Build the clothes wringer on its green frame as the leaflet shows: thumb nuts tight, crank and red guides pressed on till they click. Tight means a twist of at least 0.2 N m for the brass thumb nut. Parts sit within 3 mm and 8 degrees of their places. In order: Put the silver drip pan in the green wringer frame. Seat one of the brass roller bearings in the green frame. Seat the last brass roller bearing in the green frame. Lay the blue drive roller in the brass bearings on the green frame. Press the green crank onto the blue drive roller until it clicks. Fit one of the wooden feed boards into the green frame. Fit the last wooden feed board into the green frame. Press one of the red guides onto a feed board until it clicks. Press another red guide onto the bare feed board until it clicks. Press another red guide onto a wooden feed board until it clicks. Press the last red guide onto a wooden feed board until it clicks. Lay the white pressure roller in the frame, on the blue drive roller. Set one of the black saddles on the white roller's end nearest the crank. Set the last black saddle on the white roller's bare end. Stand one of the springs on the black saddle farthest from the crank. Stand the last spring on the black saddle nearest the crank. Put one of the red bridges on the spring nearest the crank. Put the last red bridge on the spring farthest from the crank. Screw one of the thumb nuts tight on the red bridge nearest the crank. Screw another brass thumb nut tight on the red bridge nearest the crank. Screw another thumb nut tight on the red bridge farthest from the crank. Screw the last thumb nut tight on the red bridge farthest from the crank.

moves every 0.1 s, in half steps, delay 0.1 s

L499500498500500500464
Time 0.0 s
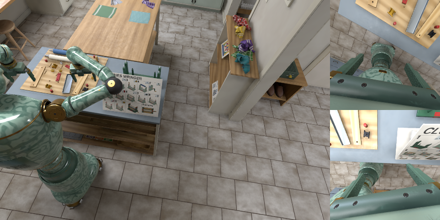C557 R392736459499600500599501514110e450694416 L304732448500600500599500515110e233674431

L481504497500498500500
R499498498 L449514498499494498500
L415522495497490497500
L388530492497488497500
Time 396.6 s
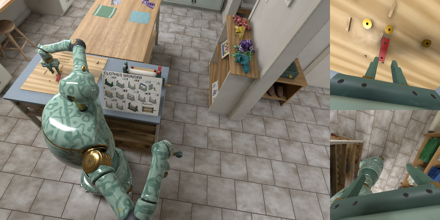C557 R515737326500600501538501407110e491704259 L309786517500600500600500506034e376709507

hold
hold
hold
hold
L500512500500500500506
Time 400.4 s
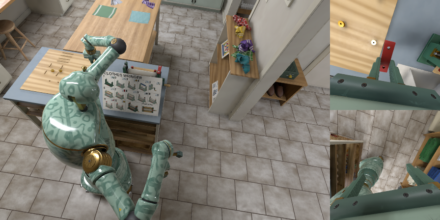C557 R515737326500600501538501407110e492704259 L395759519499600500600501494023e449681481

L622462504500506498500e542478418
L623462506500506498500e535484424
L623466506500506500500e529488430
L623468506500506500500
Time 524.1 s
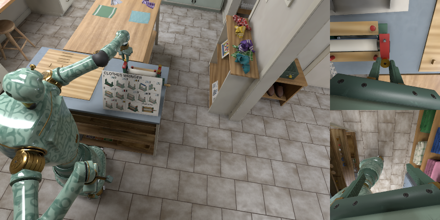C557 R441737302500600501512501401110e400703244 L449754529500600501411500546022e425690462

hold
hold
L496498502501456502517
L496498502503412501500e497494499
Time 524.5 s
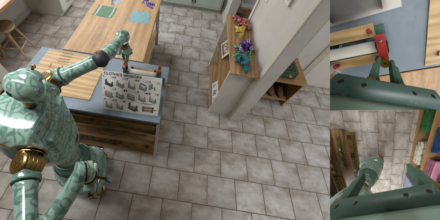C557 R441737302500600501512501401110e400703244 L449754530500600501410500545031e425690462

L497498499502394499500
L499498498502394499500
L500498500500394500500
L500500500500392500500
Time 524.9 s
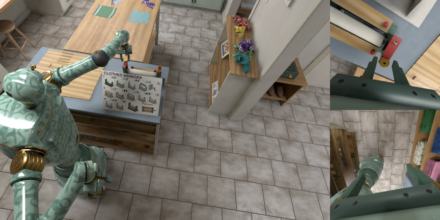C557 R441737302500600501512501401110e401703244 L448754530500600501402500478039e425690461

L498498501502392499500e497494499
L500498500502394499500
L500498500501394497500
L500500500499394498500
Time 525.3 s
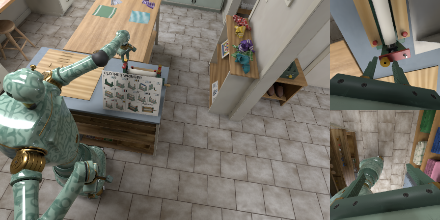C557 R441737302500600501512501401110e401703244 L448754530499600502447501415039e424689461

L498500501499394498500
L498498501500394500500
L497498499502392499500e499494503
L499498498502394499500
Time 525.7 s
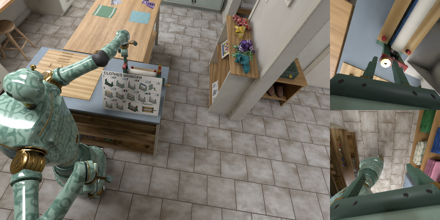C557 R441737302500600501512501401110e401703244 L448754530499600501532501405039e425690462

L500498500501394497500
L500500500501394497500
L498500501500392500500
L498498501500394500500
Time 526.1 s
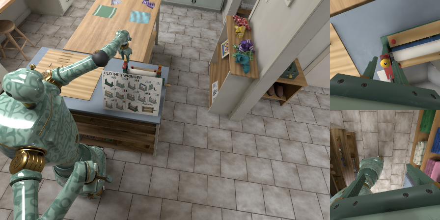C557 R441738302500600501512501401110e400703244 L448754530500600501585501447039e425690461

L498498501501394497500e497494504
L500498500501394497500
L499498498502392499500
L500500500502392499500
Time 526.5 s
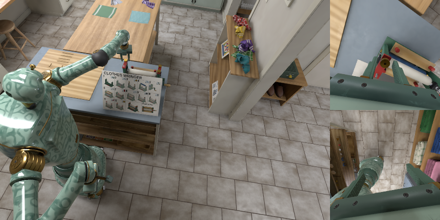C557 R441737302500600501512501401110e400703244 L448754530500600501598500522039e424689462

L500500500501394497500
L498498501501394497500e498496505
L498498501499394498500
L500498500500394500500
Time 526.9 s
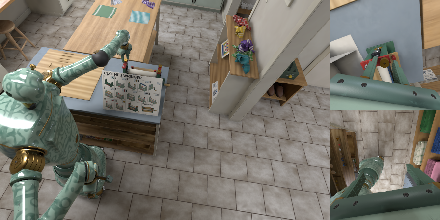C557 R441737302500600501512501401110e401703244 L448754530500600501545499589039e424689462

L500498500502394499500
L500498500502400499500e500498500
L497498499502436499500
L497498499500476500500
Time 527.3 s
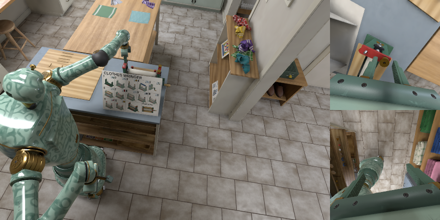C557 R441737302500600501512501401110e401703244 L449754530499600501483499599039e424690462

L500500500
hold
hold
L497498499500508500460
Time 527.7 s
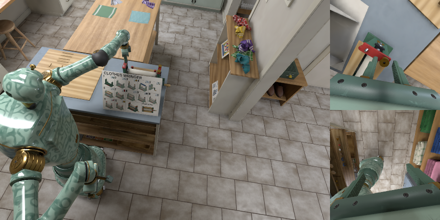C557 R441738302500600501512501401110e400703244 L449754530499600501479499598039e424689462

L499498498500544500500
L502500499500584500500
L501500502500604500500
L501500502500606500500
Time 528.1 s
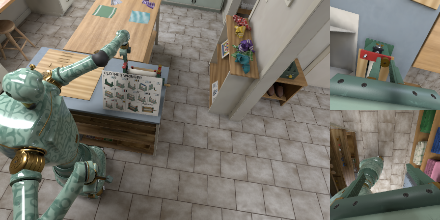C557 R441737302500600501512501401110e400703244 L448754529499600501529499596022e425690461

L501500502498606501500
L500498500498608501500
L498498501499608503500
L498498501501608502500
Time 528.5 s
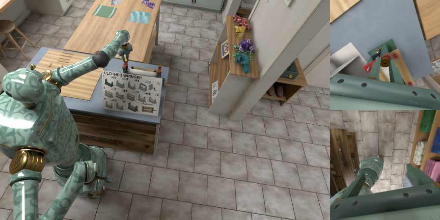C557 R441737302500600501512501401110e400703244 L449754529500600501583500555022e425691461

L498498501500608500500
L498498501498606501500
L498498501501606502500
L498498501501608502500
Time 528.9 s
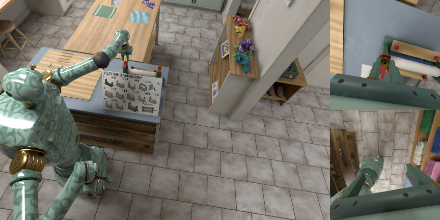C557 R441737302500600501512501401110e400703244 L449754529500600501598500480022e426692461

L498498501501606502500
L498498501499606503500
L498498501499608503500
L497498499501608502500
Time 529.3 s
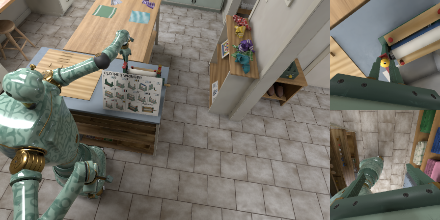C557 R441737302500600501512501401110e400703244 L449754529500600500546500411022e426694461

L497498499500606500500
L498498501500606500500
L498498501500608500500
L498498501499608503500
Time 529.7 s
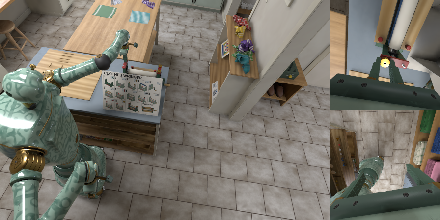C557 R441738302500600501512501401110e400703244 L449754529500600500480500402022e427695461

L498498501499606503500
L498498501501606502500
L498498501501608502500
L498496501501608502500
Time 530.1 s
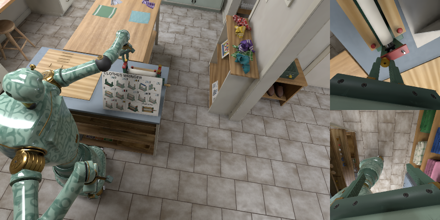C557 R441737302500600501512501401110e400703244 L449754529499600500416499446022e427698460

L498496501501606502500
L498496501501606502500
L500496500501606502500
L500496500501600502500
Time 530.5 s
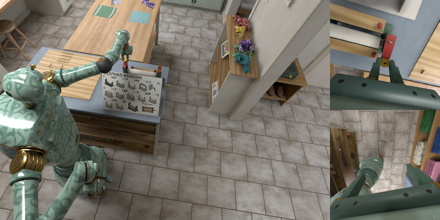C557 R441737302500600501512501401110e400703244 L448754529499600500402499521022e428701460

L500496500500564500500
L500496500500524500500
hold
hold
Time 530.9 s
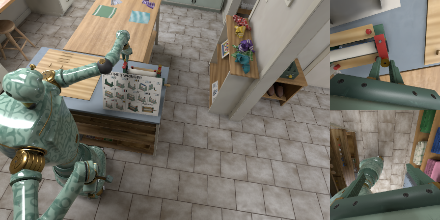C557 R441737302500600501512501401110e400703244 L448754529499600501417499556022e429703460

L500496500500456500517
L500496500502412499500
L498498501502394499500
L500500500502394499500
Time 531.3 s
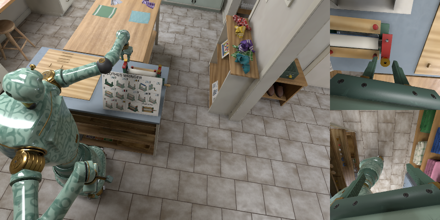C557 R441737302500600501512501401110e400703244 L449754529499600501402499519039e428702460

L500500500500392500500
L499500498500392500500e496482500
L498500501502394499500
L500498500502394499500
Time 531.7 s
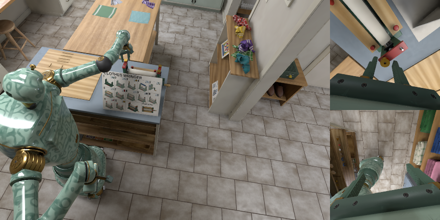C557 R441738302500600501512501401110e400703244 L449754529499600501418499443039e428699460

L498498501502394499500
L500500500502394499500
L500500500502394499500
L500498500502394499500
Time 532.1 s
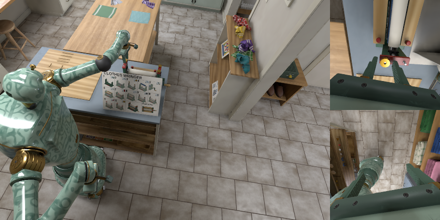C557 R441737302500600501512501401110e401703244 L449754529498600501491501400039e427697460

L498498501502394499500
L498500501501394497500e496486500
L500500500501392497500
L500498500502392499500
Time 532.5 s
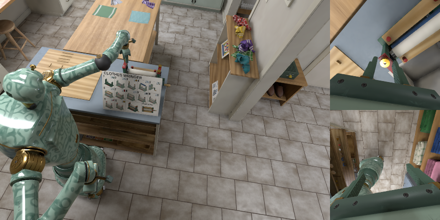C557 R441738302500600501512501401110e401703244 L449754529499600501564501423039e427695460

L499498498500394500500
L499500498502394499500
L498500501502394499500
L500498500502394499500
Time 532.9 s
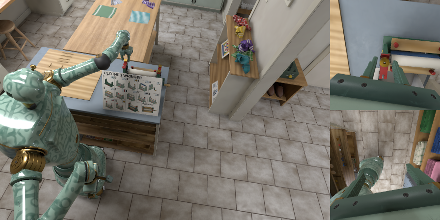C557 R441737302500600501512501401110e401703244 L449754529498600501598502482039e427695460

L500498500501394497500e497486504
L500498500501394497500
L498498501502394499500
L498500501502400499500
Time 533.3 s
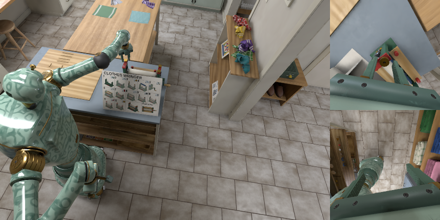C557 R441737302500600501512501401110e401703244 L449754529499600501583501556039e426693461

L500500500502436499500
L500500500500476500500
hold
hold
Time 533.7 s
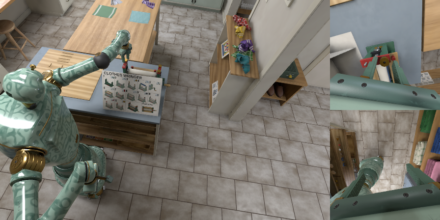C557 R441737302500600501512501401110e401703244 L449754530499600501555500583039e426693461

L497502499
L497504499
L499504498
hold
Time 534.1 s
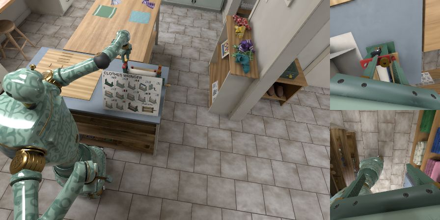C557 R441737302500600501512501401110e401703244 L449754529499600501556500583039e426693461

hold
hold
L498498501500524500460
L498498501500566500500
L497500499498596501500
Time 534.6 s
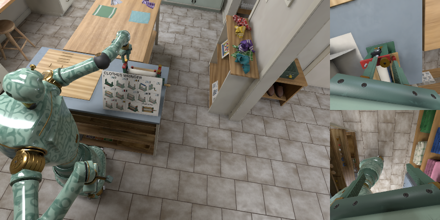C557 R441737302500600501512501401110e401703244 L449755529499600501561500579035e426694461

L500500500498604501500
L500500500498606501500
L500500500498608501500
L500498500498608501500
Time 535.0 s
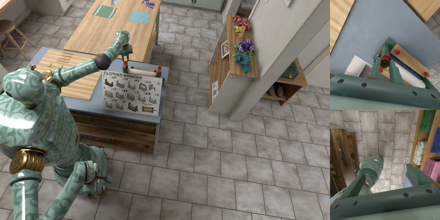C557 R441737302500600501512501401110e401703244 L449755529499600501598501518023e427695460

L500498500499606503500
L500498500499606503500
L500498500499606503500
L500498500499608503500
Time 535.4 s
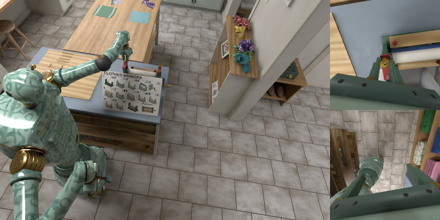C557 R441737302500600501512501401110e401703244 L449755529499600501582501443022e427697460

L500498500498608501500
L500498500498606501500
L500498500498606501500
L500498500498608501500
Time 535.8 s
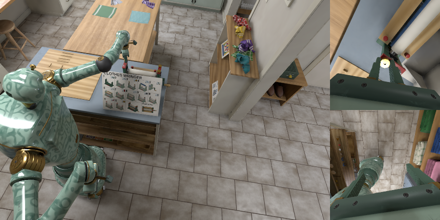C557 R441737302500600501512501401110e401703244 L449755529499600501518501402022e428700460

L500498500498608501500
L500498500498606501500
L498498501498606501500
L498498501498606501500
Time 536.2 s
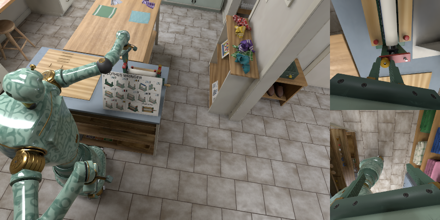C557 R441737302500600501512501401110e401703244 L449755529499600500443500418022e428702460

L498498501498608501500
L498496501498606501500
L498496501499606503500
L498496501499606503500
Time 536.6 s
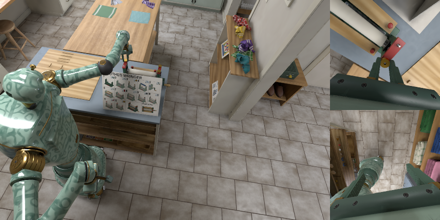C557 R441737302500600501512501401110e401703244 L448755529499600500402499483022e429706460

L499496498501608502500
L499496498501584502500
L499496498501542502500
hold
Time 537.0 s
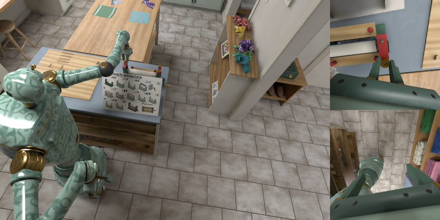C557 R441737303500600501512501401110e401703244 L448755529499600500415499552022e429709460

hold
L498496501500456500517
L497496499500412500500
L497496499503394501500
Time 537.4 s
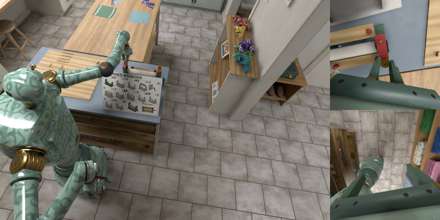C557 R441737302500600501512501401110e401703244 L448755529499600500412499547024e429709460

L500500500503394501500
L500500500502394499500
L498500501502392499500
L497498499500392500500
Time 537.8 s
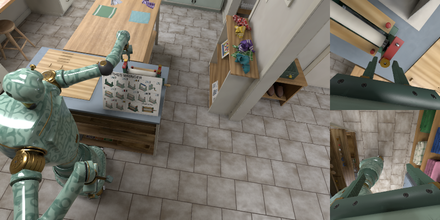C557 R441738302500600501512501401110e401703244 L449755529499600500404499471039e429706460

L500500500500394500500
L500500500502394499500e497478499
L498500501503394501500
L497498499502394499500
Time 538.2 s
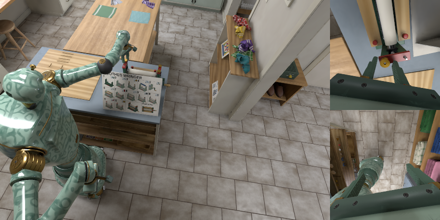C557 R441737302500600501512501401110e401703244 L449755529499600500462500407039e428702460

L498498501502394499500
L500498500500394500500
L500498500500394500500
L500500500502394499500
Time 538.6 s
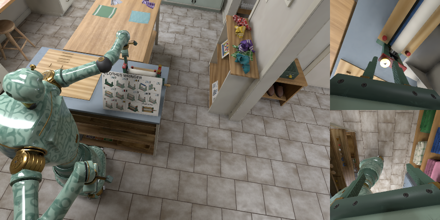C557 R441737302500600501512501401110e401703244 L448755529498600500529501404039e428700460

L499500498503394501500
L499498498502394499500
L500498500502392499500
L498500501502392499500
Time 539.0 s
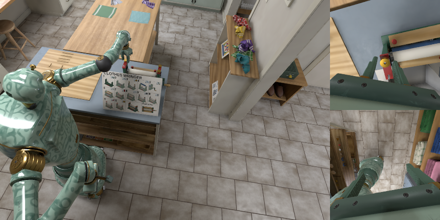C557 R441737302500600501512501401110e401703244 L448755529498600500588502453039e428698460

L498500501502402499500
L500498500502438499500
L500498500500476500500
hold
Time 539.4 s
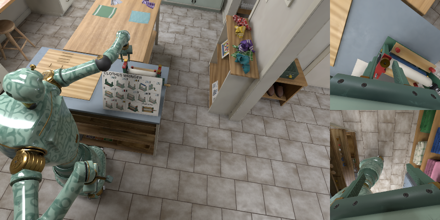C557 R441737302500600501512501401110e401703244 L449755529498600501598502518039e427697460

hold
L500500500500508500460
L499500498500544500500
L499498498498582501500
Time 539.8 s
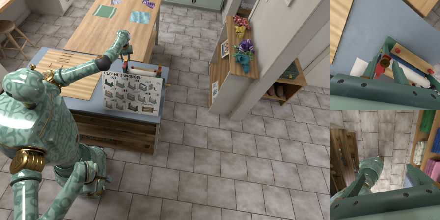C557 R441737302500600501512501401110e401703244 L449755529498600500599502517038e427697461

L500498500498602501500
L500498500498606501500
L500498500497606499500
L500498500497606499500
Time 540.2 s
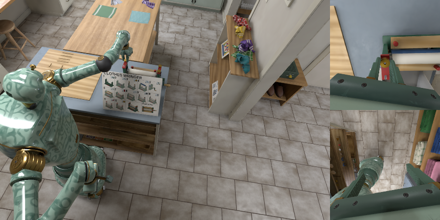C557 R441737302500600501512501401110e401703244 L449755529498600500582502443023e428700460

L500498500500606500500
L500498500500606500500
L500498500498606501500
L498498501498606501500
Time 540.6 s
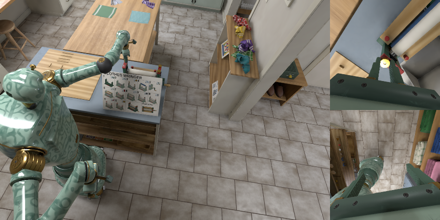C557 R441737302500600501512501401110e401703244 L449755529499600500519500402023e428703460

L498498501500604500500
L498498501500604500500
L498498501498606501500
L498498501498606501500
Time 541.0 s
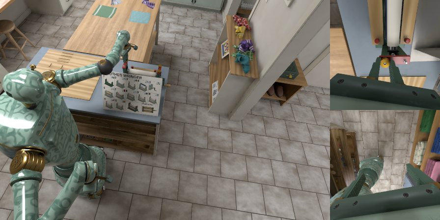C557 R441737302500600501512501401110e401703244 L449755529498600500444499417023e429706460

L500496500498604501500
L500496500498604501500
L500496500500606500500
L500496500500606500500
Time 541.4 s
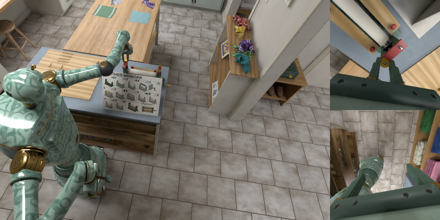C557 R441737302500600501512501401110e401703244 L448755529498600499402498479023e429710461

L500496500500606500500
L500496500500598500500
L500496500500562500500
L500496500500524500500
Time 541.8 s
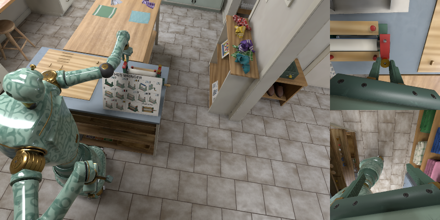C557 R441737302500600501512501401110e401703244 L448755529498600500410498544023e429713461

hold
hold
L500496500500454500517
L500496500502410499500
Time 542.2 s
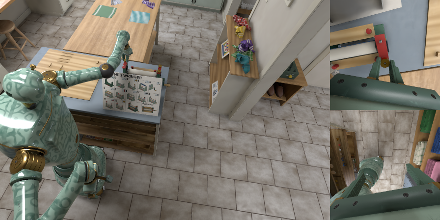C557 R441737302500600501512501401110e401703244 L448755529498600500414498551023e429713461

L500498500503392501500
L499500498503392501500
L497500499502394499500
L498498501502394499500
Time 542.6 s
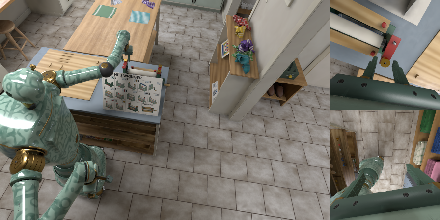C557 R441737302500600501512501401110e401703244 L449755529498600500401498486040e429710460

L498498501502394499500
L498498501502394499500
L499500498502394499500
L499500498500394500500
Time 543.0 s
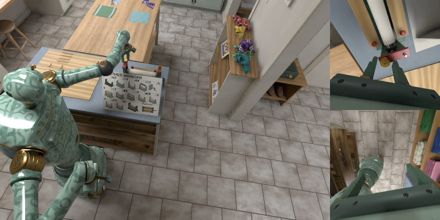C557 R441737302500600501512501401110e401703244 L448755529498600500440499420040e429707460

L500498500500394500500
L498500501502392499500
L498500501503394501500
L500498500503394501500e497480504
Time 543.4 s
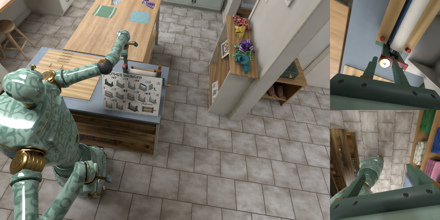C557 R441737302500600501512501401110e401703244 L448755529498600500524501403040e428703460

L500498500502394499500
L500498500502394499500
L497500499502394499500
L498498501502394499500
